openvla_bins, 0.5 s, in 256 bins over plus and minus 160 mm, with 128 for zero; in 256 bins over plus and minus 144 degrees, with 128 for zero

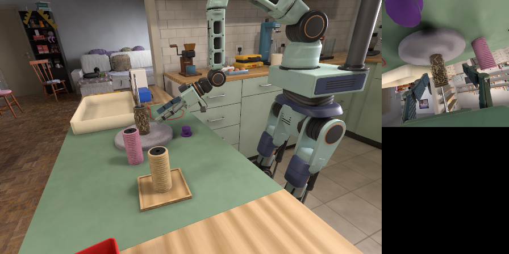R -131 -51 842, -83 53 15, 10 41 -91, 100. Base. Camera 409, -5 -91 -41

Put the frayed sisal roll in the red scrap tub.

107 127 146 128 130 129 185 128 128 128
